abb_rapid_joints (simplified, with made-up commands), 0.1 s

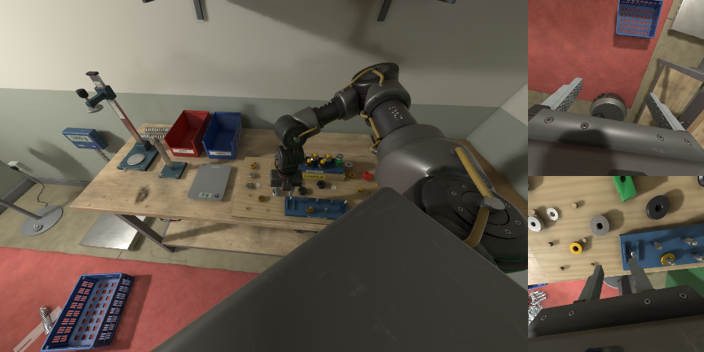R joints 90 48 -116 123 -67 -13 14, 381 -314 108, 0 0 -100, -53 -85 0, 44. L joints -69 125 14 44 -50 48 142, 448 758 218, 2 1 -100, 80 -61 1, 110. Torso joints 906. Base. Head -32 52. Camera 89 -41 700, 54 -33 -78, -54 -84 -1
T_ROB_R: MoveAbsJ [90.0,47.8,-116.5,122.9,-67.3,-13.2,14.2], v10, fine, tool0;
T_ROB_R: g_MoveTo 43.9;
T_ROB_L: MoveAbsJ [-68.8,125.3,13.7,44.0,-49.5,47.9,142.2], v10, fine, tool0;
T_ROB_L: g_MoveTo 110.0;
Set_torso [905.8];
Set_base [0.0,0.0,0.0];
Set_head [-32.4,51.6];

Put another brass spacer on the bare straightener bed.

T_ROB_R: MoveAbsJ [87.6,41.2,-114.6,114.4,-66.5,-11.4,23.0], v400, fine, tool0;
T_ROB_L: MoveAbsJ [-69.9,125.3,13.7,44.0,-49.5,47.9,142.2], v100, fine, tool0;
